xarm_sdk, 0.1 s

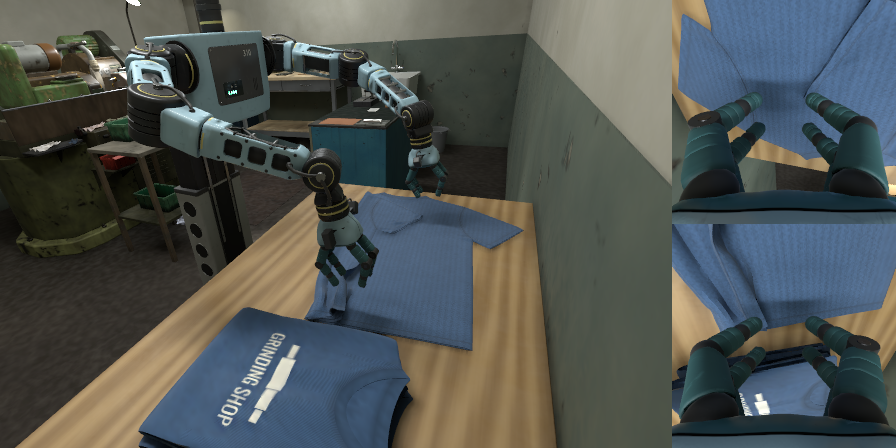R 599 -318 110, 20 2 -98, 98 6 20, 42, tips 19 -29 131, 19 29 131, -19 29 131, -19 -29 131. L 635 144 110, 20 1 -98, -98 -6 -20, 42, tips 19 29 131, 19 -29 131, -19 -29 131, -19 29 131. Base. Camera 859 -833 536, -43 77 -47, 89 46 -6
right.set_servo_cartesian([598.7, -318.2, 109.6, 168.6, -0.2, 93.8])
right.set_gripper_position(318)
right.move_thumb(18.6, -28.9, 130.7)
right.move_index(18.6, 29.1, 130.9)
right.move_middle(-18.6, 29.0, 130.9)
right.move_ring(-18.6, -29.3, 130.9)
left.set_servo_cartesian([634.5, 144.1, 109.5, -168.5, -0.2, -86.4])
left.set_gripper_position(321)
left.move_thumb(18.7, 29.1, 130.8)
left.move_index(18.6, -29.3, 131.0)
left.move_middle(-18.6, -29.1, 131.3)
left.move_ring(-18.6, 29.1, 131.0)
base.move(0.0, 0.0, 0.0)

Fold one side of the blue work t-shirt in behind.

right.set_servo_cartesian([598.3, -317.8, 109.5, 168.5, -0.2, 93.8])
right.set_gripper_position(336)
right.move_thumb(18.6, -32.5, 130.6)
right.move_index(18.6, 32.6, 130.9)
right.move_middle(-18.6, 32.4, 130.9)
right.move_ring(-18.6, -32.8, 131.0)
left.set_servo_cartesian([634.7, 144.7, 109.8, -168.6, -0.2, -86.4])
left.set_gripper_position(319)
left.move_thumb(18.7, 28.9, 130.8)
left.move_index(18.6, -29.6, 130.8)
left.move_middle(-18.6, -29.6, 131.1)
left.move_ring(-18.6, 30.0, 131.2)
